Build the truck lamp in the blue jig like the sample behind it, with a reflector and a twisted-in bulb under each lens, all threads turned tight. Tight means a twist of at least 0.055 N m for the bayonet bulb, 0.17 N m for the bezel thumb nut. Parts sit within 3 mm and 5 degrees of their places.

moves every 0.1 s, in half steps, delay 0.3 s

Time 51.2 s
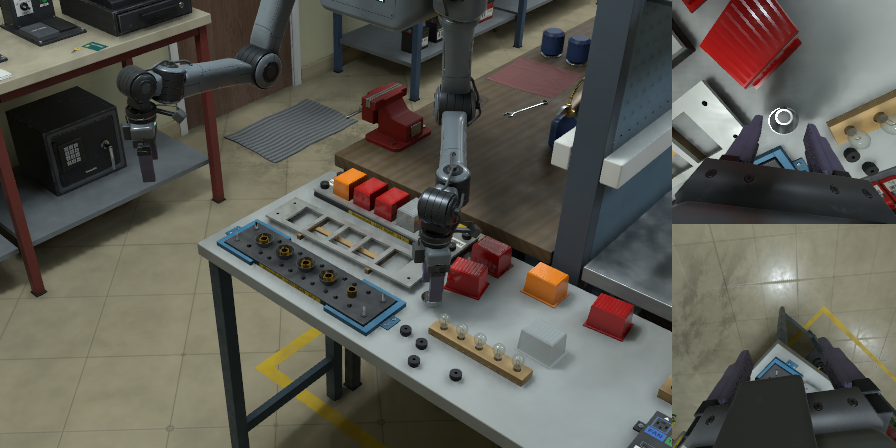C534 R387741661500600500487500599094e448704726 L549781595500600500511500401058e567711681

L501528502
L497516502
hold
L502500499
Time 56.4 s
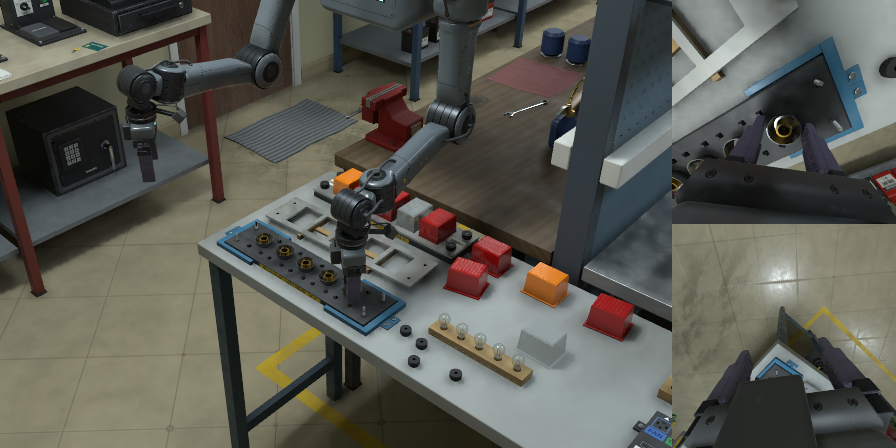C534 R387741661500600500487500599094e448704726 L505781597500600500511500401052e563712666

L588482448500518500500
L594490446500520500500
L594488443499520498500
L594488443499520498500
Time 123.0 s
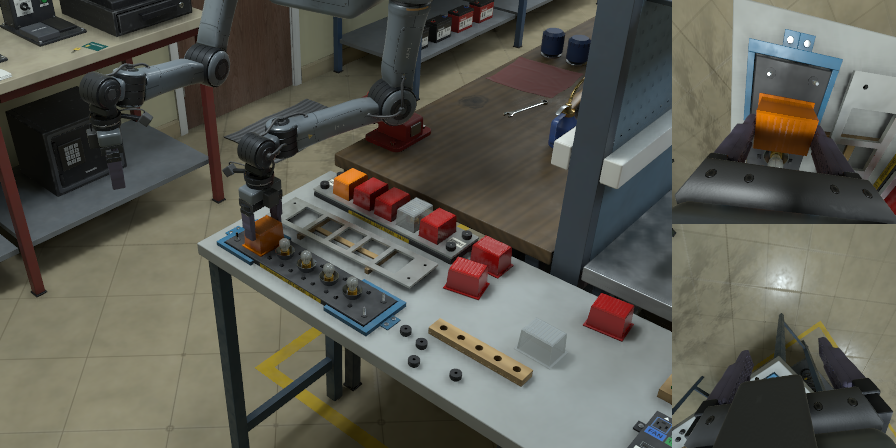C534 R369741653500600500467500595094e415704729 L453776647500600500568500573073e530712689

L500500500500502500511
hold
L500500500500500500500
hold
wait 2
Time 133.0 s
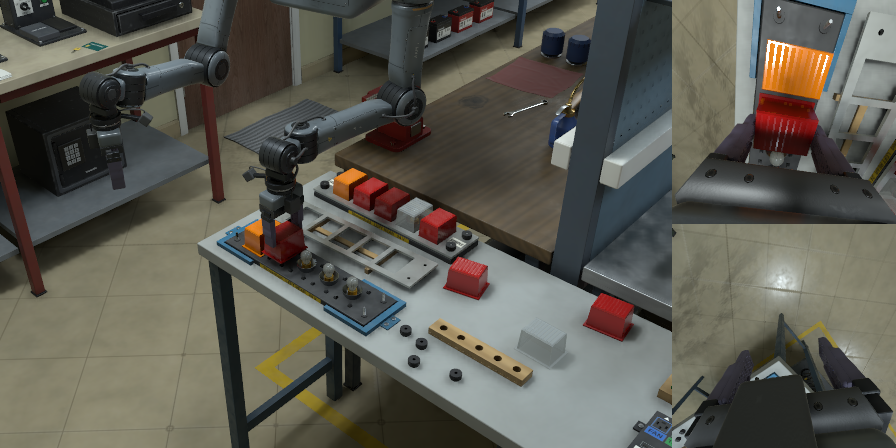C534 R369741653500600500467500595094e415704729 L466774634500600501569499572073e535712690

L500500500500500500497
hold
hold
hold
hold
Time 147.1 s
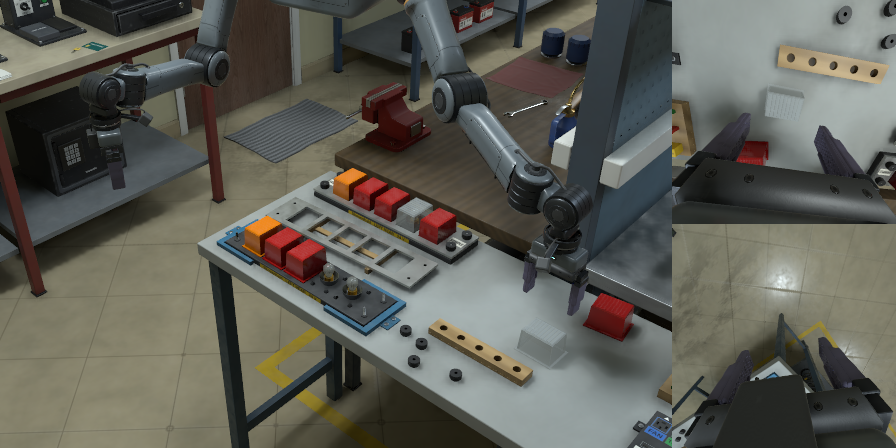C534 R369741653500600500467500595094e415704729 L602756556500600500429499571090e561683633

R500536500e500536500 L500534500e500536500
R501546502e500544500 L498546501e500544500
R500548500e501542502 L500550500e501540497
R500546500e501542502 L500546500e501538497
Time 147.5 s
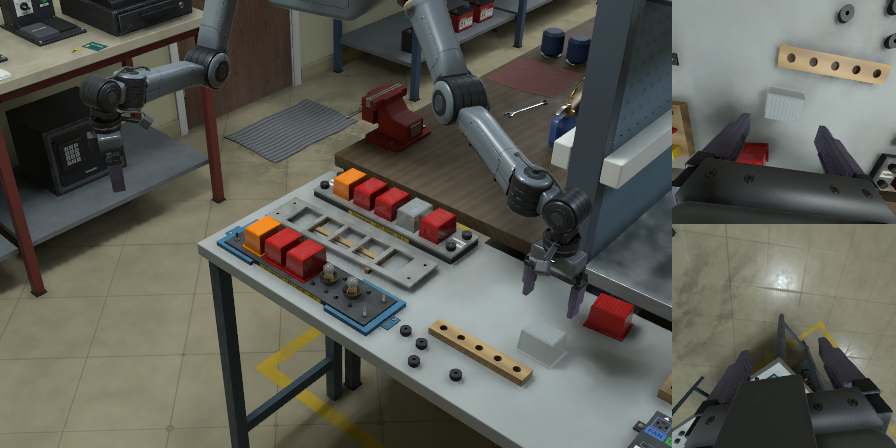C534 R369745653500600500467500595094e415708729 L602760556500600500429499571090e561687633

R500538500e500540500 L500536500e501542502
R500522500e499532498 L499522498e501538504
L500508500
hold
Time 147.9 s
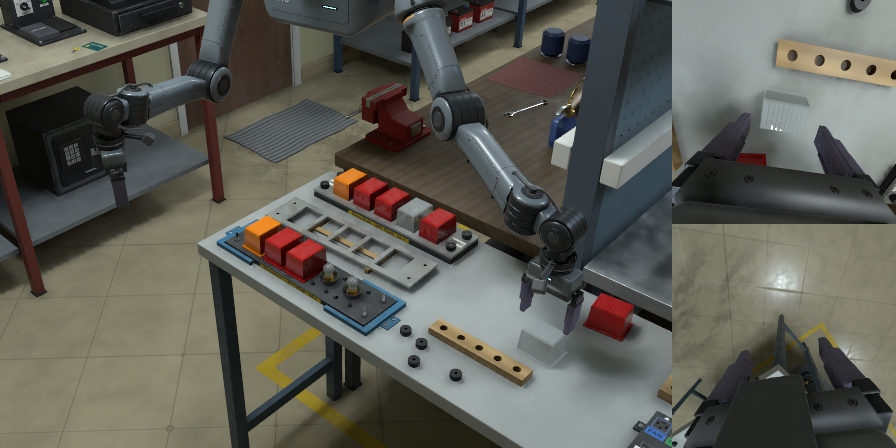C534 R369755653500600500467500595094e415717729 L602770556500600500429500571090e561696632

hold
hold
hold
L500510500
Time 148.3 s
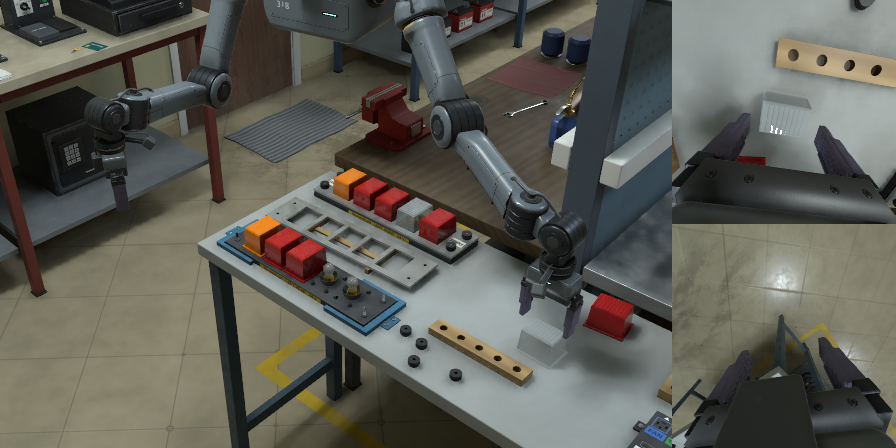C534 R369756653500600500467500595094e415719728 L602771556500600500429500571090e561698633

L498522501
L498530501
L500536500
L502532499
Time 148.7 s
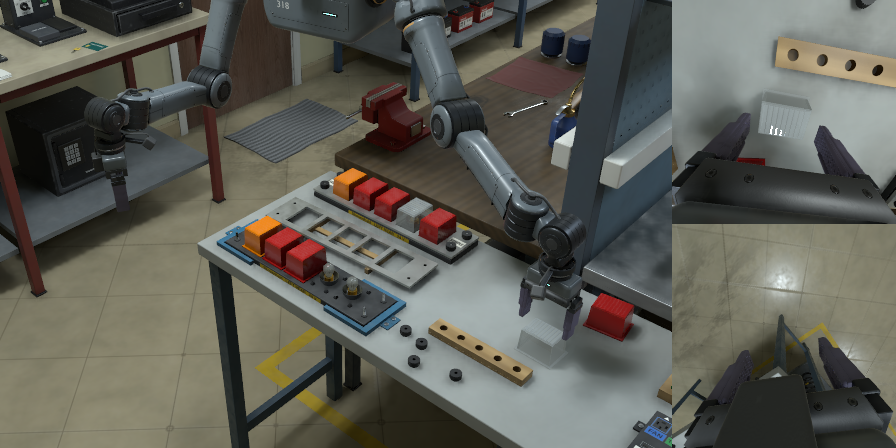C534 R369756653500600500467500595094e415719729 L601773556500600500429500571090e561698632

L502522499
L500512500
hold
hold
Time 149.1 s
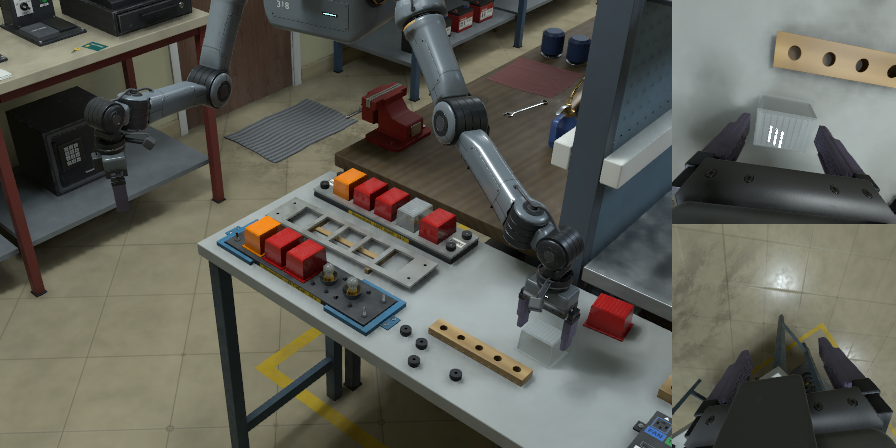C534 R369756653500600500467500595094e415719729 L601780556500600500429499571090e563694630

L500500500500500500482
hold
hold
hold
hold
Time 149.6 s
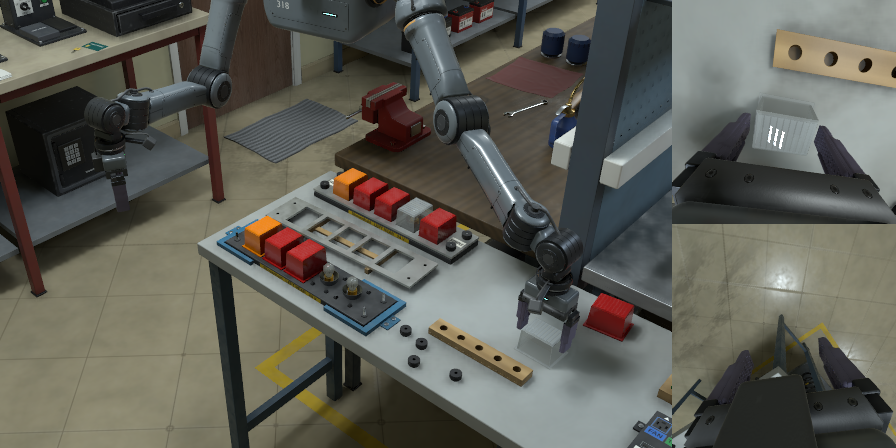C534 R369756653500600500467500595094e415719729 L601780556500600500429500571090e563694630

hold
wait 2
L498486501
L495472503500502500500
L474462512500510500500
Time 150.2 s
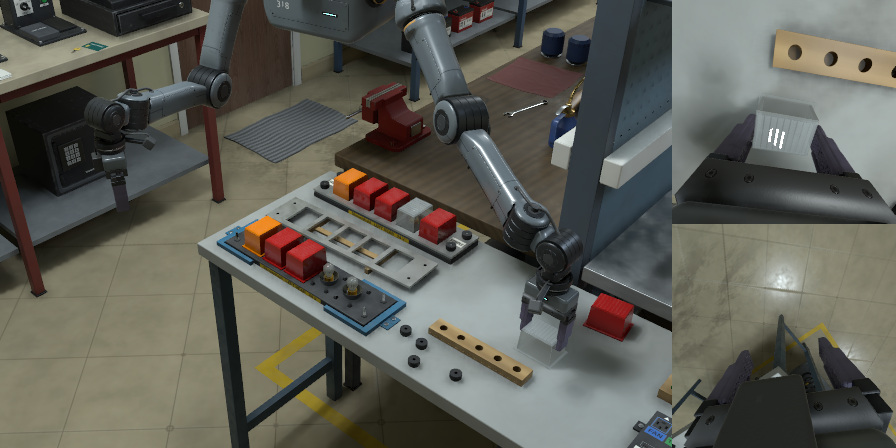C534 R369756653500600500467500595094e415719729 L601780556500600500429499571074e563694630

L450456523500520500500
L426466536500530500500
L410480544500536500500
L405488548503538501500
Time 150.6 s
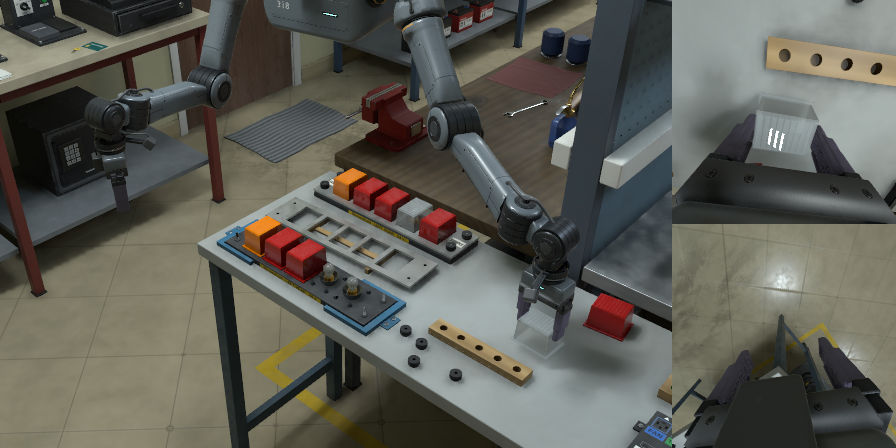C534 R369756653500600500467500595094e415719728 L596772558500600500435500576074e558704637

L406488547503538501500
L410486544500538500500
L408486546500538500500
L405486545501538502500
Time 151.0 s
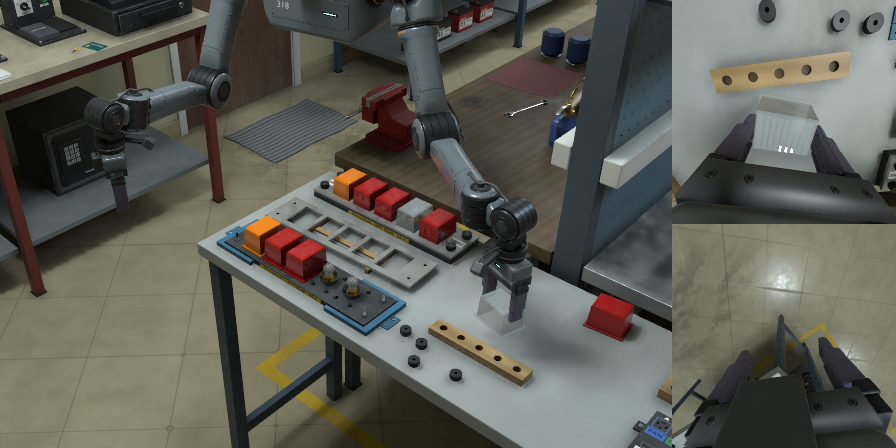C534 R369756653500600500467500595094e415719729 L576768568500600500458500591074e552716653

L407486544501538502500
L408486546501538502500
L408488546500538500500
L408486546500536500500
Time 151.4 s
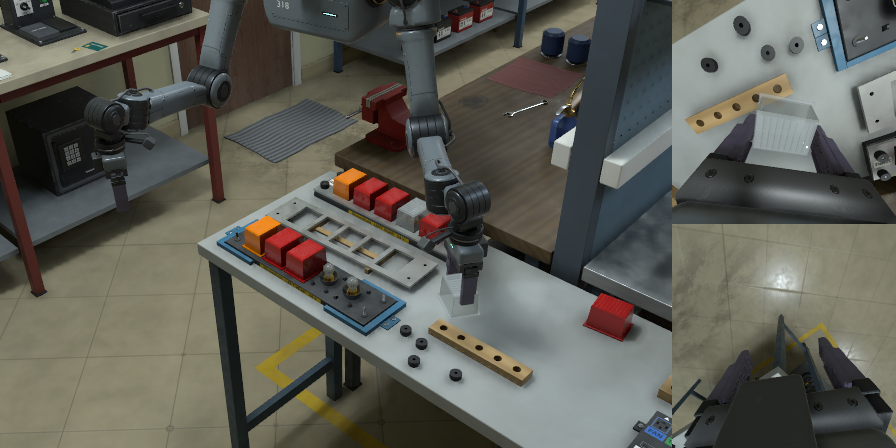C534 R369756653500600500467500595094e415719729 L556765578500600500486500599074e549722666

L407486544503536501500
L407486544503538501500e485508529
L409486543500538500500
L408490546501536502500
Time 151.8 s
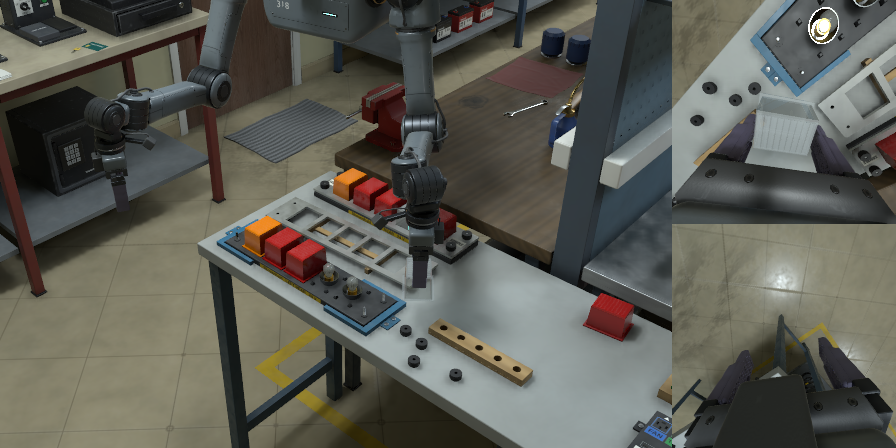C534 R369756653500600500467500595094e415719729 L535762588501600500514500599074e548725674

L410492544501536502500
L410492544500538500500
L410492544500538500500
L415498541501534502500
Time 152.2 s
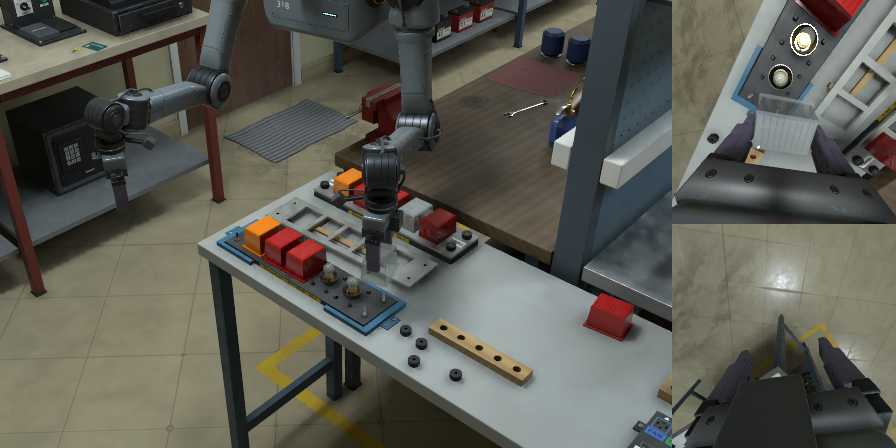C534 R369756653500600500467500595094e415719729 L515759598501600500542499591074e545726680

L423504536501530502500
L447512525500522500500
L473518513500512500500
L490512507
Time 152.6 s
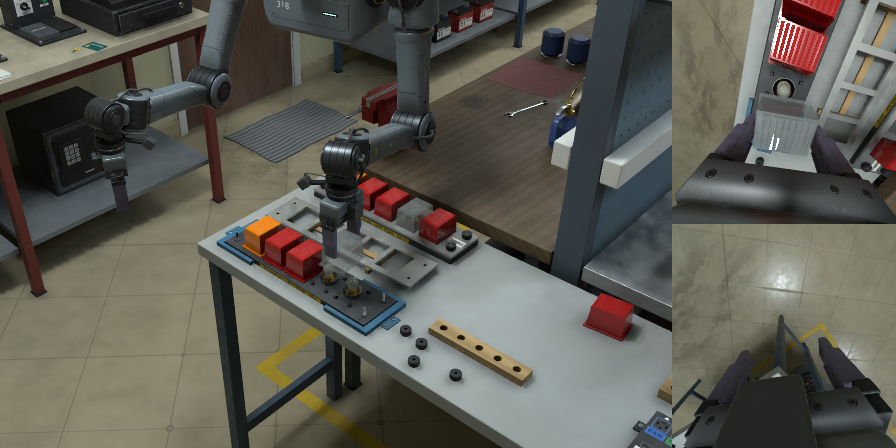C534 R369756653500600500467500595094e415719729 L496759607501600500564499577074e542726681

L497504502
hold
L502500499
L502502499
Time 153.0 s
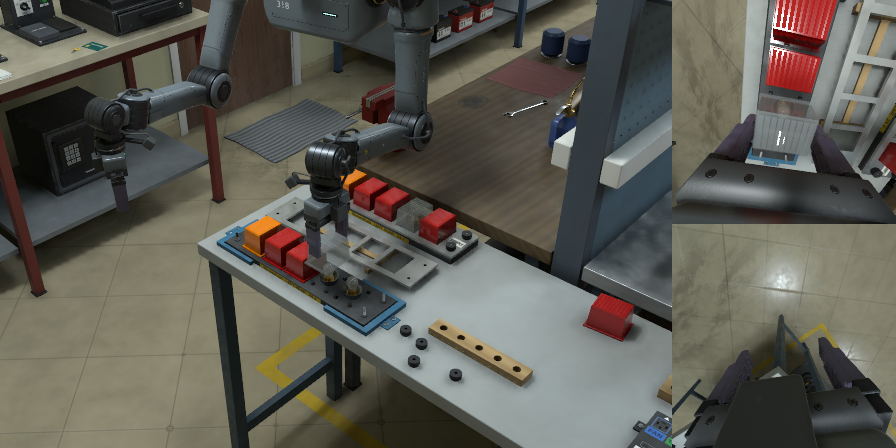C534 R369756653500600500467500595094e415719729 L492761610501600500568499573074e541726682

L500514500
L500524500
L500530500
L500532500
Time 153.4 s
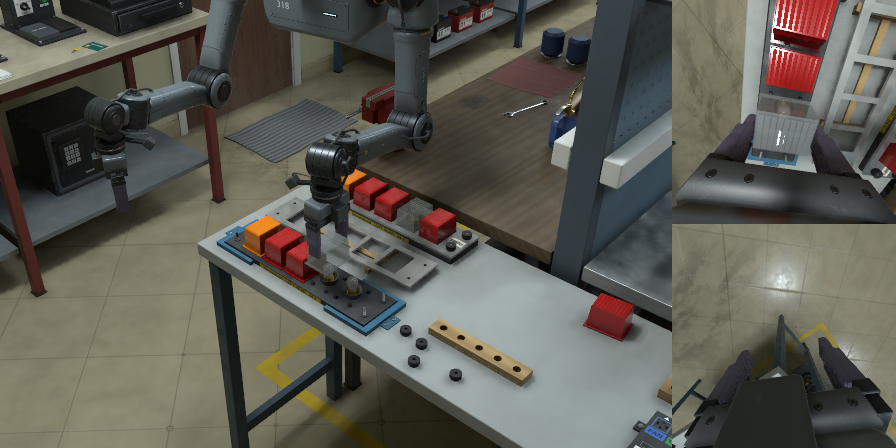C534 R369756653500600500467500595094e415719729 L492762609501600500568499573074e541726682

L500540500
L500544500
L500538500
L500526500
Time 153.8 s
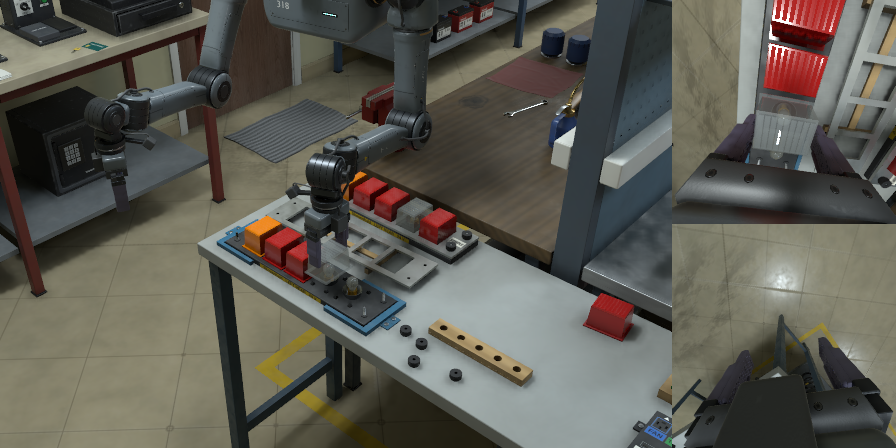C534 R369756653500600500467500595094e415719729 L492770609501600500568499573074e540727684

L502512499
L502504499
L500500500500500500497
hold
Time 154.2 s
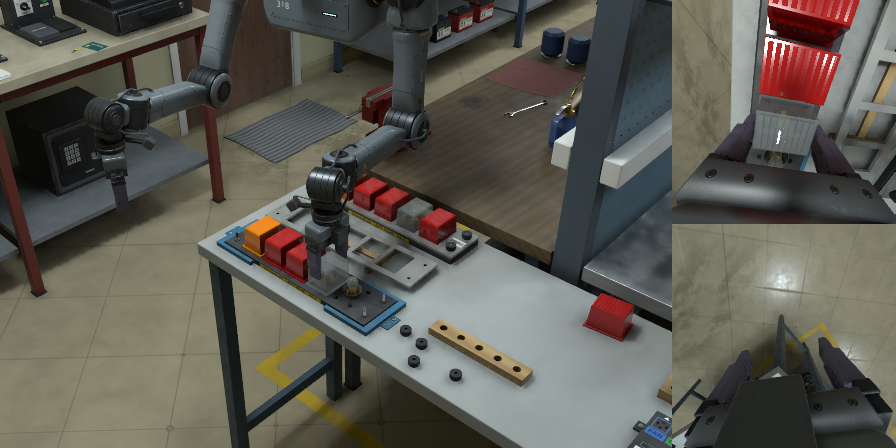C534 R369756653500600500467500595094e415719729 L492776609501600500568499573074e539727686

hold
hold
hold
hold
hold
L500500500500500500511
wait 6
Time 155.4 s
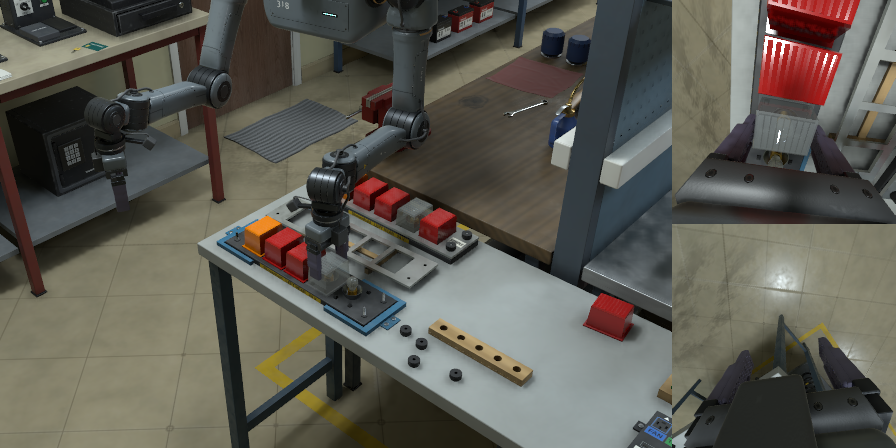C534 R369756653500600500467500595094e415719729 L492776609501600500568499573083e539727686

hold
L500488500
L502474499
L507458496500498500500
L518448491500494500506
L548458478500484500500
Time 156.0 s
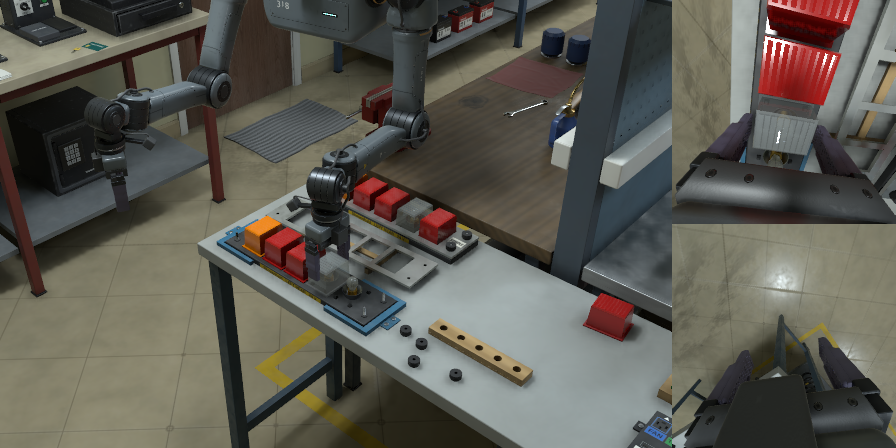C534 R369756653500600500467500595094e415719729 L492774609501600500568500573084e540727685

L577476464500474500500
L594488461500470500500
L596494461500468500500
L597496463500466500500
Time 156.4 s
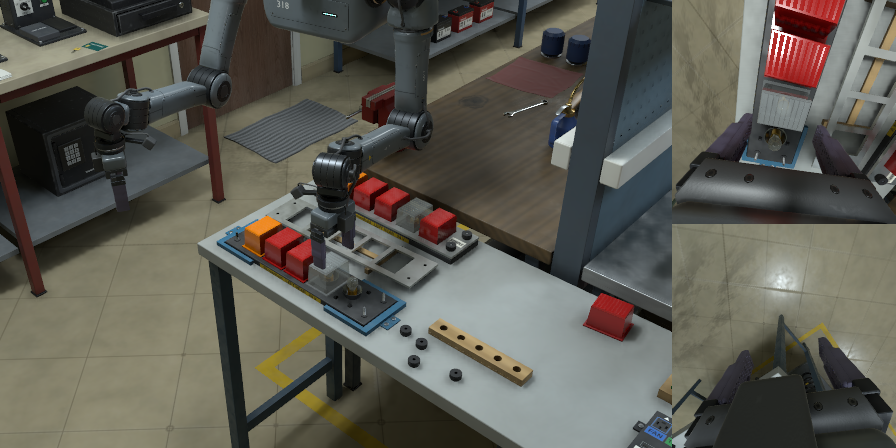C534 R369756653500600500467500595094e415719729 L500765606500600500561500579090e543726683

L599498462500466500500
L600498463502468499500
L600496466501468497500
L601496468499466498500
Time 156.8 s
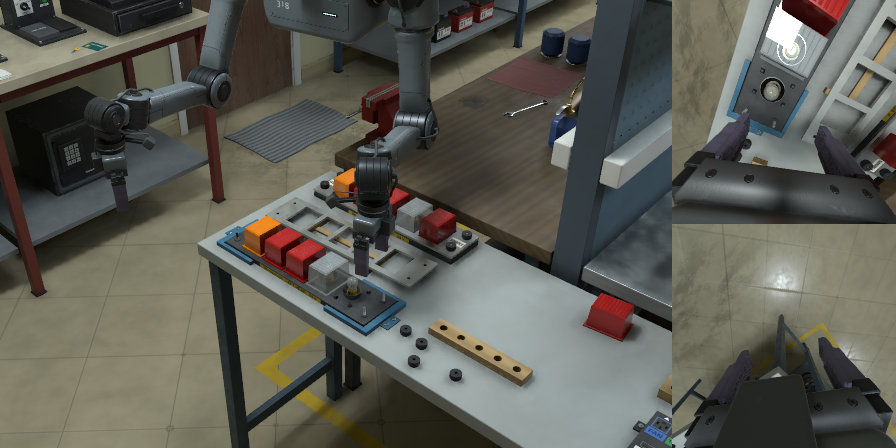C534 R369756653500600500467500595094e415719729 L521764597500600500540500592090e545726681

L602496470500466500500
L602496470500468500500
L603496471499468498500
L603496476499466498500
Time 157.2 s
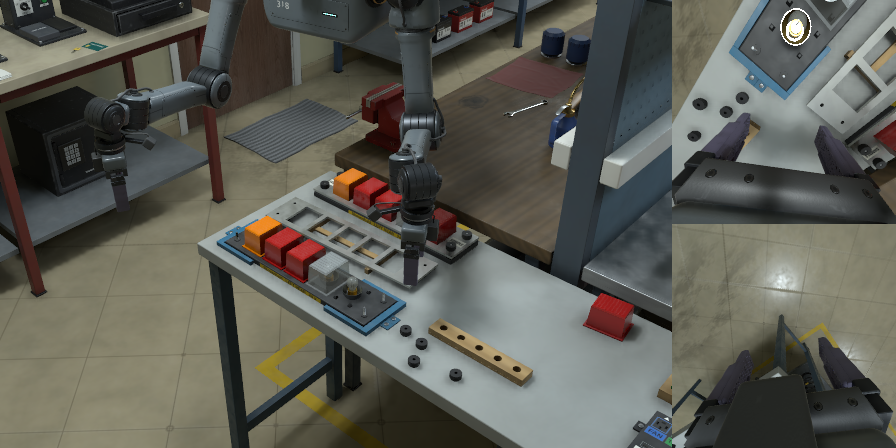C534 R369756653500600500467500595094e415719729 L544763590500600501515499599090e549725676

L602496477499466498500
L603496478499466498500
L604496480500468500500
L605496482500468500500
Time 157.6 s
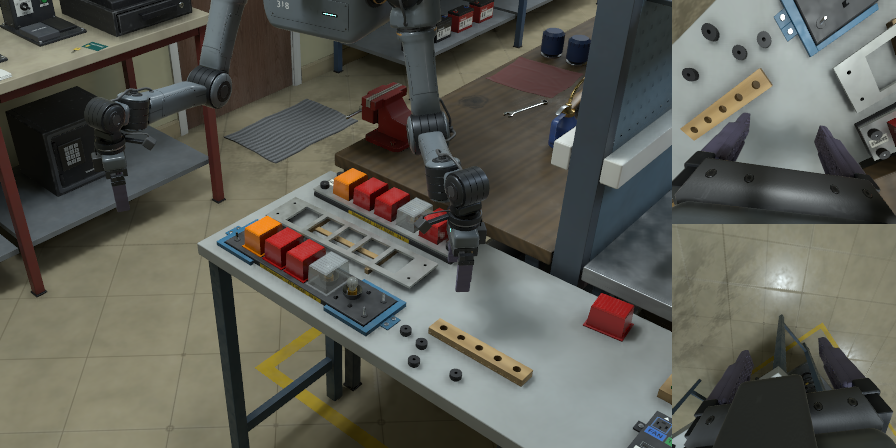C534 R369756653500600500467500595094e415719729 L567762584500600500490500599090e553722669

L603496483499468498500
L603496486501466497500
L605496489502466499500
L608496490500466500500
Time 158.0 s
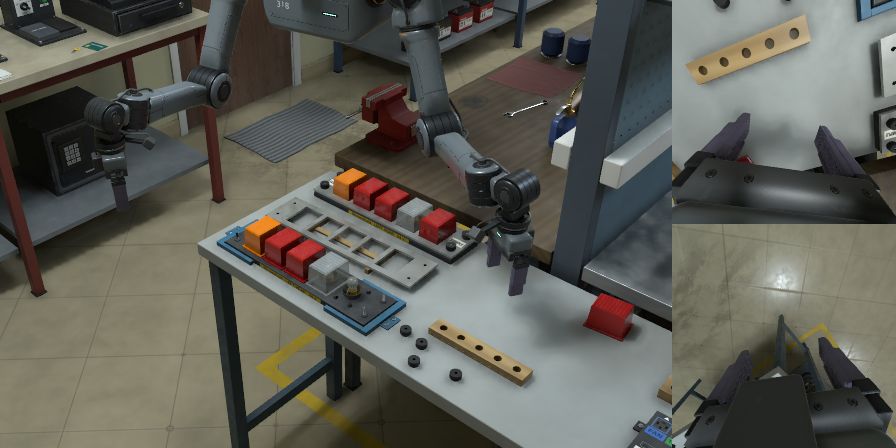C534 R369756653500600500467500595094e415719729 L590762579499600500465499594090e559718660

L606496491499468498500
L604496492499468498500
L604496495499468498500
L598496496499470498500
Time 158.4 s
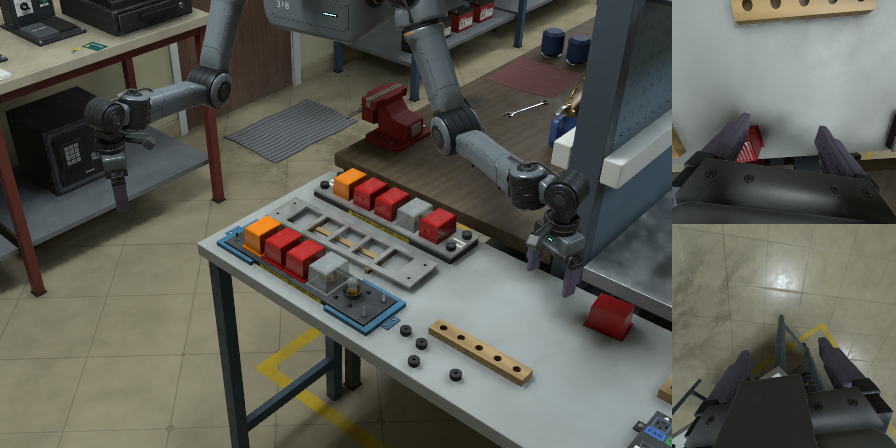C534 R369756653500600500467500595094e415719729 L613761577499600501442499581090e568710650

L584496498501474497500
L561496498501482497500
L536498500499490498500
L514500500500496500500
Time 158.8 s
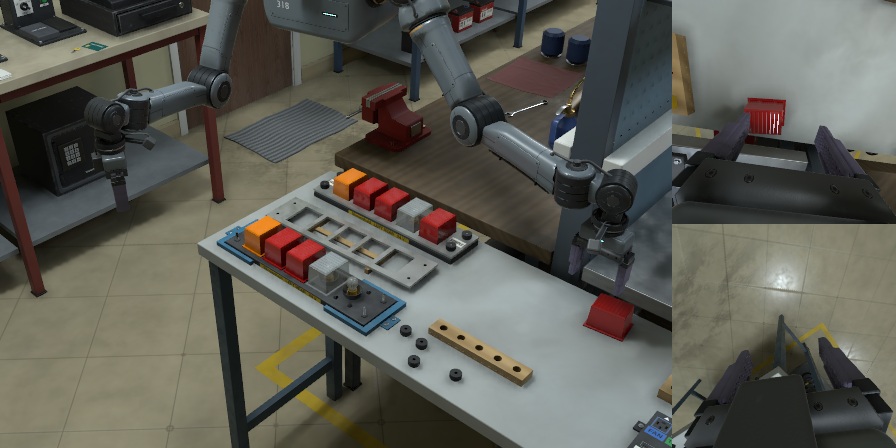C534 R369756653500600500467500595094e415719729 L635760576499600500425499566090e578697640

L503500501500498500500
hold
hold
L500502500e501506504
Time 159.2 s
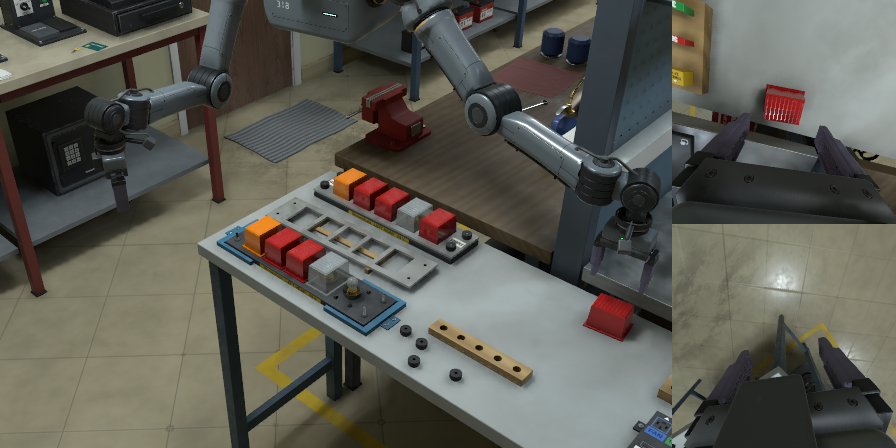C534 R369756653500600500467500595094e415719729 L642760575499600501420499560090e581692638

R500510500e500510500 L502512499e501514504
R500526500e500526500 L500528500e501528502
R501540502e500538500 L500540500e500538500
R500544500e500542500 L500542500e500540500
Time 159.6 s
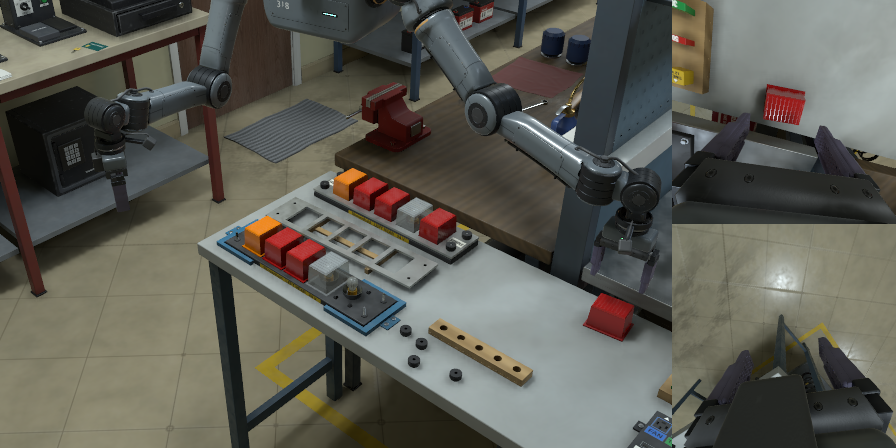C534 R369756653500600500467500595094e415720729 L642760575500600500420500560090e581694639

R500538500e500540500 L500536500e500540500
R500524500e499530498 L500524500e500532500
hold
hold
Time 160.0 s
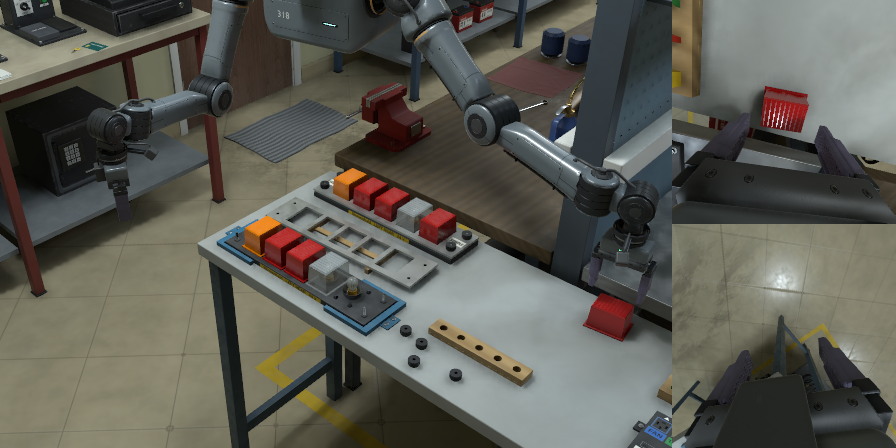C534 R369765653500600500467500595094e415728729 L642769575500600500420499560090e581702639

hold
R500502500
hold
L500504500
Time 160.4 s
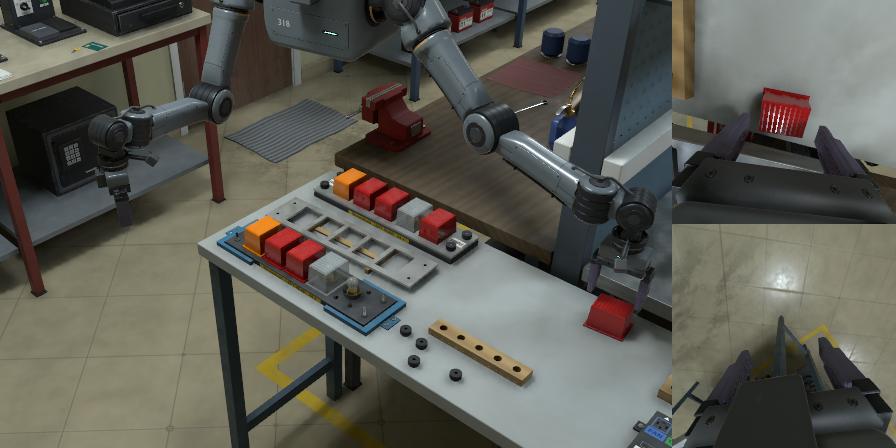C534 R369767653500600500467500595094e415730728 L642771575500600500420500560090e581704639

L499514498
L499524498
L500532500
L500534500
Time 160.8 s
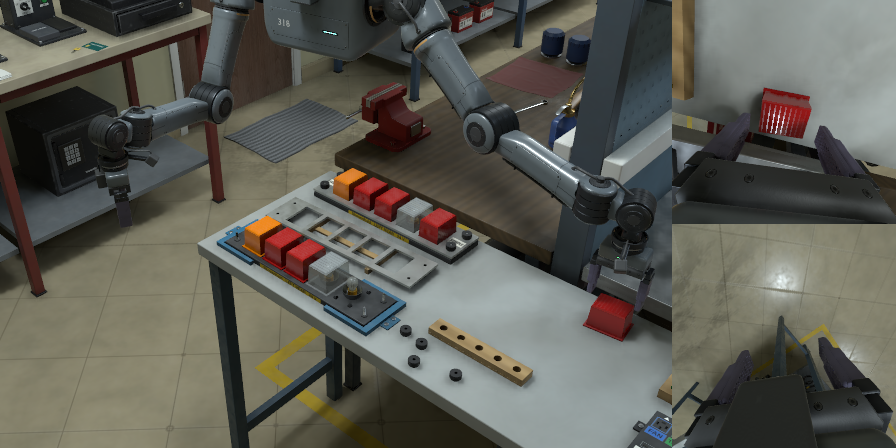C534 R369767653500600500467500595094e415730729 L642772575500600500420499560090e581704638

L500530500
L500520500
L500510500
hold
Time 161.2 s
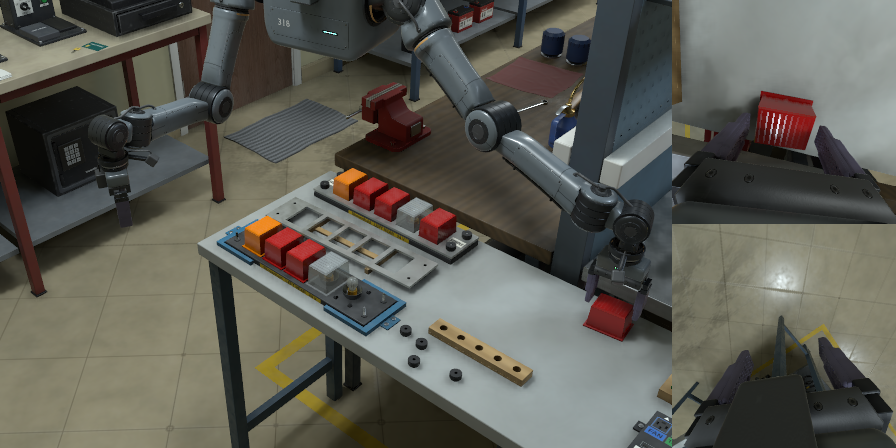C534 R369767653500600500467500595094e415730729 L642779575500600500420499560090e582701637

hold
L500498500500500500481
hold
hold
hold
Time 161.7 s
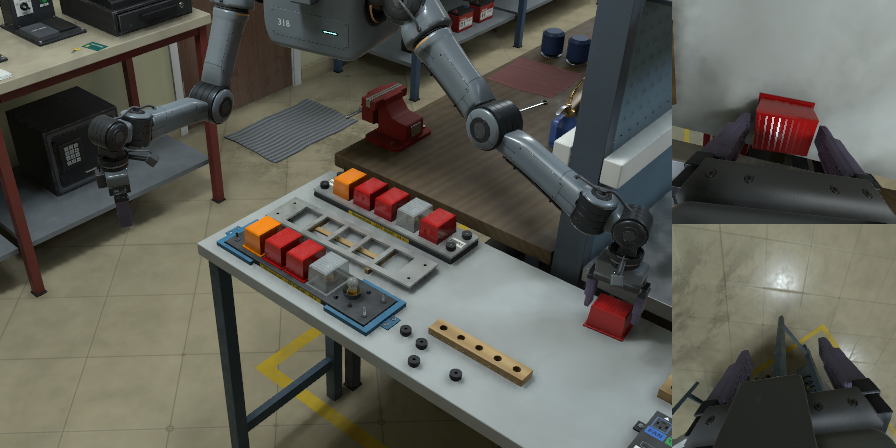C534 R369767653500600500467500595094e415730729 L642780575500600500420500560090e582701637

hold
hold
hold
hold
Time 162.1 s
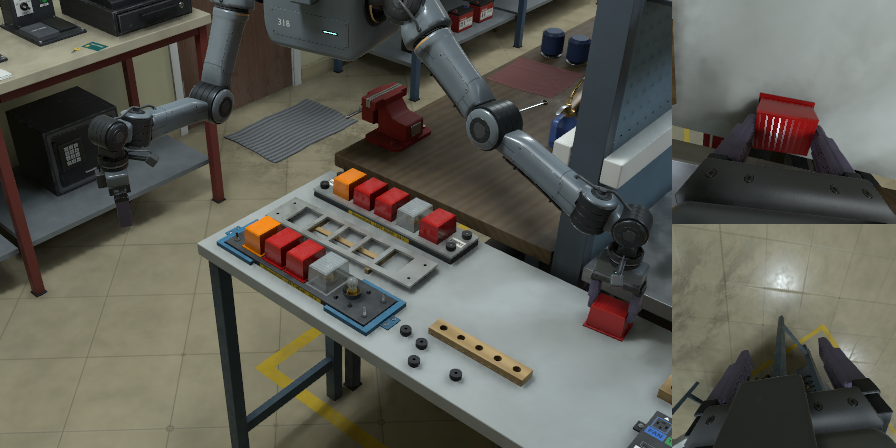C534 R369767653500600500467500595094e415730729 L642780575500600500420500560073e582701637

R500498500 L500498500
R500490500e500490500 L500490500e501492502
R500476500e500476500 L500476500e501476502
R500464500e500462500 L502462499e500462500
R500454500e500458500 L500452500e498460501
R500448500e499456498 L500448500e497462502
R500454500e499458498 L498456501e498462501
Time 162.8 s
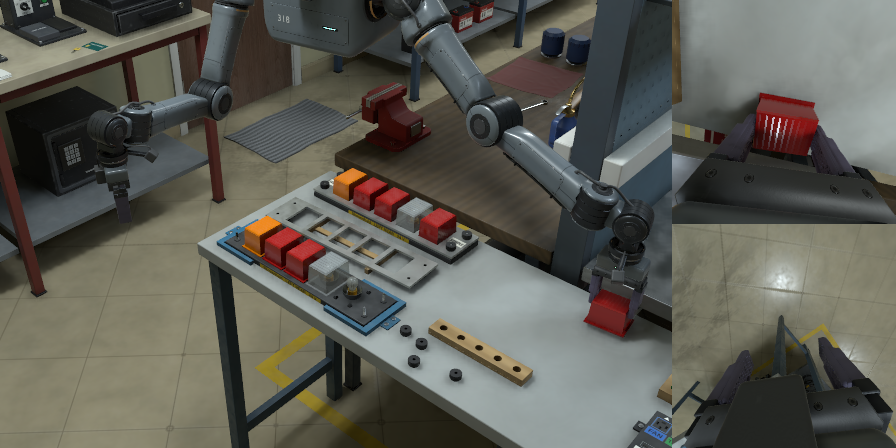C534 R369762653500600500467500595094e415725729 L642775575500600500420500560073e582697637

R500456500e499458498 L500456500e500460500
R500458500e500458500 L500458500e500458500
R500460500e500458500 L500460500e500458500
R500460500e500458500 L500460500e500458500
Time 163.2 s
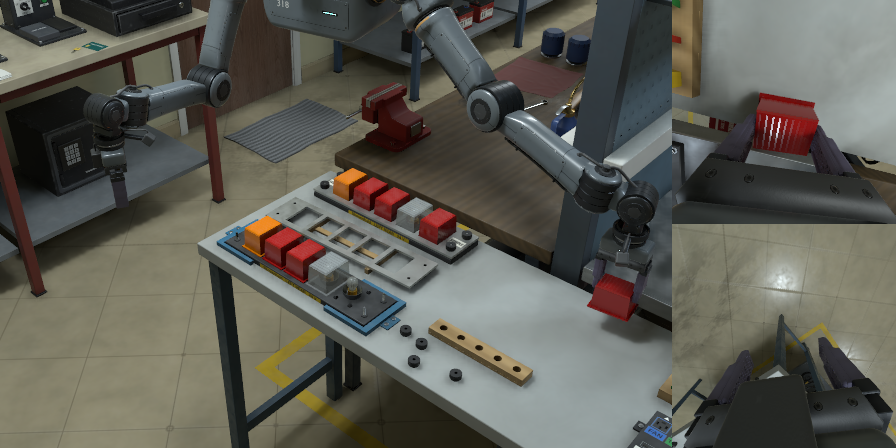C534 R369751653500600500467500595094e415716728 L642764575500600500420500560073e582688637

R500460500e500458500 L500458500e500458500
R500460500e500458500 L500460500e499458498
R500460500e500460500 L500460500e499458498
R500464500e500460500 L500462500e500460500
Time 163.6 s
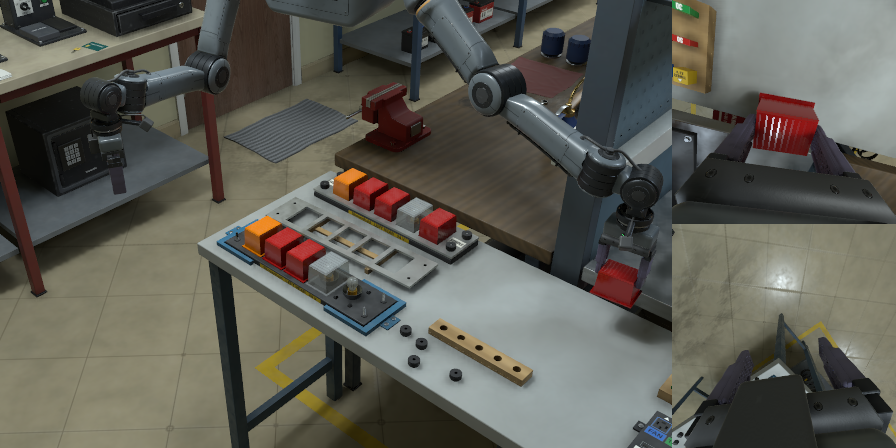C534 R369742653500600500467500595094e415706728 L642755575500600500420500560073e582679637

R500470500e501460502 L500470500e502456499
R500484500e501472502 L500484500e503466498
hold
hold
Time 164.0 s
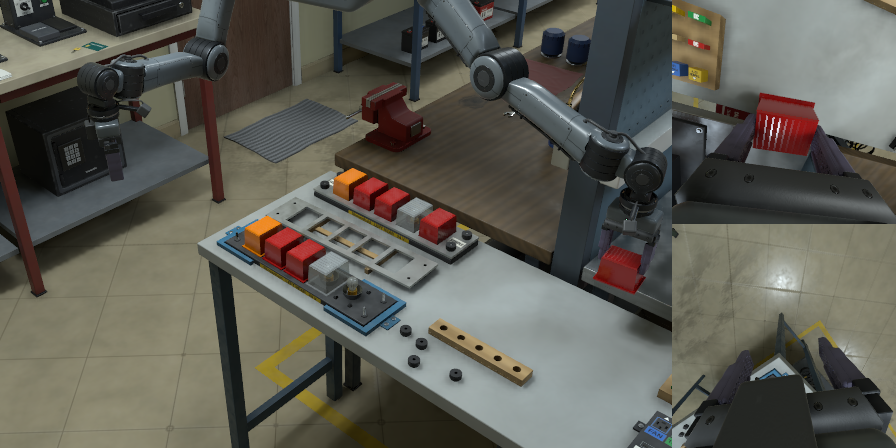C534 R369734653500600500467500595094e415698728 L642747575500600500420500560073e582669637

hold
hold
hold
L487500502500508500500
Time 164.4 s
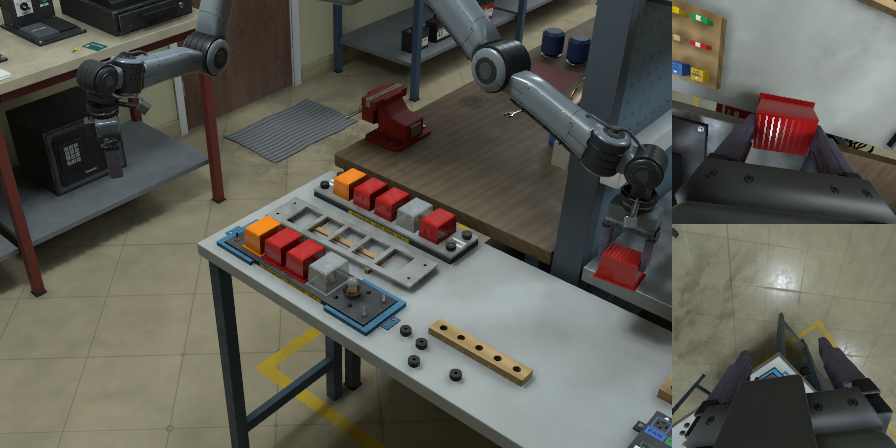C534 R369733653500600500467500595094e415696729 L642747575500600500420500560073e582667637

L469502504500520500500
L440506510500538500500
L416506514500552500500
L398510516500564500500
L391510516500570500500
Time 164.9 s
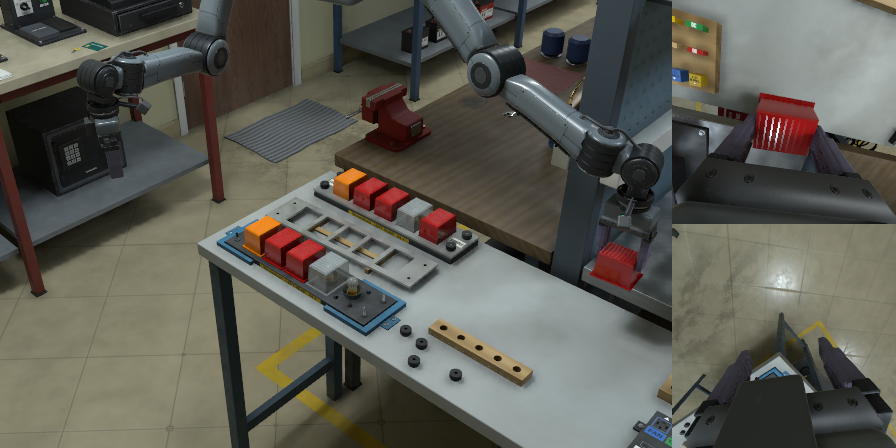C534 R369733653500600500467500595094e415696729 L637747576500600500427500568073e576677641

L388510518501572502500
L388508518501572502500
L389508517500572500500
L389510517500572500500
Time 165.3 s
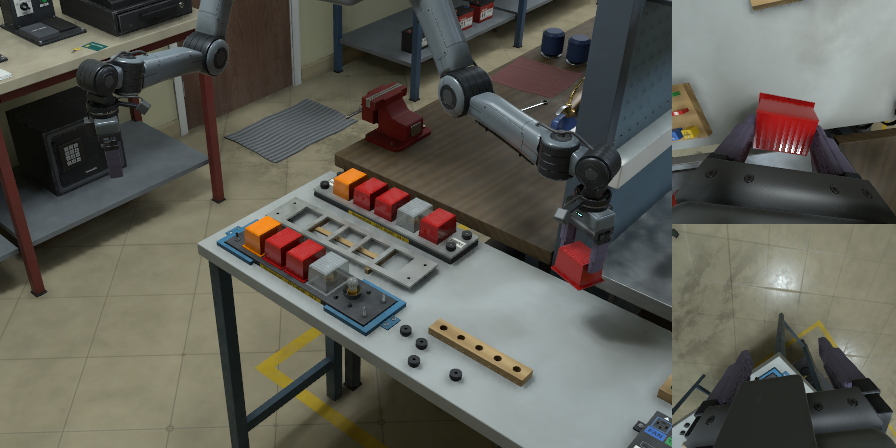C534 R369733653500600500467500595094e415696729 L615749579501600500468500595073e563692655

L388510518501572502500
L388508515501572502500
L389508517500570500500
L389508517500564500500
